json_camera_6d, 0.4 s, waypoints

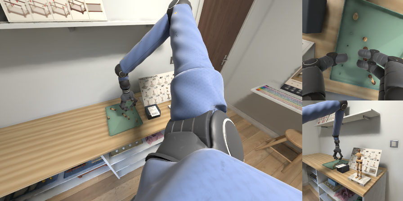R -190 66 900, 1 76 65, -79 40 -46, 22, tips 0 -23 158, 15 22 160, -15 21 160. Base. Head -56 40. Camera 726, 0 -76 -65
{"arm": {"position": [-0.190, 0.066, 0.900], "rotation": [0.615, 0.505, -0.606, -0.789, 0.404, -0.463], "gripper": 0.022, "thumb": [0.000, -0.023, 0.158], "index": [0.015, 0.022, 0.160], "middle": [-0.015, 0.021, 0.160]}, "base": [0.000, 0.000, 0.000], "head": [-0.981, 0.695]}

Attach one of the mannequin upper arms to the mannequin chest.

{"arm": {"position": [-0.252, 0.109, 0.922], "rotation": [0.699, 0.463, -0.544, -0.715, 0.453, -0.533], "gripper": 0.022, "thumb": [0.000, -0.023, 0.159], "index": [0.015, 0.021, 0.160], "middle": [-0.015, 0.021, 0.160]}, "base": [0.000, 0.000, 0.000], "head": [-0.978, 0.695]}
